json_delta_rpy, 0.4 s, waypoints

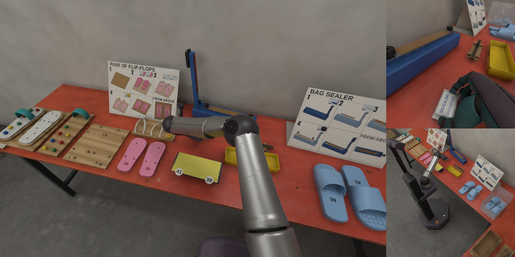R 639 296 797, 48 6 -88, 13 -99 0, 33, tips 15 14 124, 15 80 125, 7 45 63, -10 42 56, -22 42 51. Base. Head 14 48. Camera 20 175 1526, 65 16 -74, 24 -97 0

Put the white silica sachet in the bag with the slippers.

{"arm": {"position": {"x": -11.3, "y": -4.5, "z": 64.7}, "rotation": {"roll": 0.0, "pitch": -1.0, "yaw": -1.0}, "grip": 0.18, "thumb": {"thumb_x": 0.7, "thumb_y": 10.3, "thumb_z": -1.0}, "index": {"index_x": 1.7, "index_y": -10.0, "index_z": -0.8}, "middle": {"middle_x": 0.0, "middle_y": 0.0, "middle_z": -0.1}, "ring": {"ring_x": 0.0, "ring_y": 0.9, "ring_z": -0.4}, "little": {"little_x": 0.4, "little_y": 0.0, "little_z": -0.1}}, "base": {"forward": 0.0, "left": -0.1, "turn_left": 0.0}, "head": {"pan": -0.1, "tilt": 0.0}}
